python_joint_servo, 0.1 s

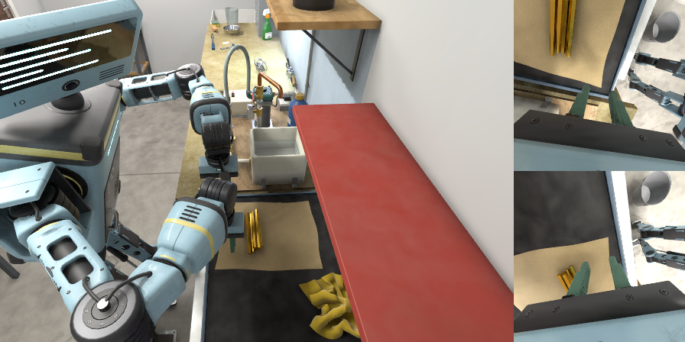R joints 115 60 -99 121 -87 87 -20, 403 -273 54, -1 -1 -100, -99 15 1, 35. L joints 116 0 -94 87 99 -86 -10, 416 -79 82, -1 0 -100, -99 10 1, 36. Torso joints 475. Base. Camera 403 -737 746, 14 73 -67, 98 -19 0
right.servo_j([2.013, 1.042, -1.719, 2.109, -1.517, 1.523, -0.357])
right.gripper.move(0.035)
left.servo_j([2.024, 0.008, -1.646, 1.517, 1.736, -1.508, -0.174])
left.gripper.move(0.036)
torso.move(0.475)
base.move(0.000, 0.000, 0.000)

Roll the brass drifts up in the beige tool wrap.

right.servo_j([2.007, 1.039, -1.717, 2.118, -1.515, 1.515, -0.372])
left.servo_j([2.004, -0.045, -1.673, 1.460, 1.725, -1.473, -0.207])
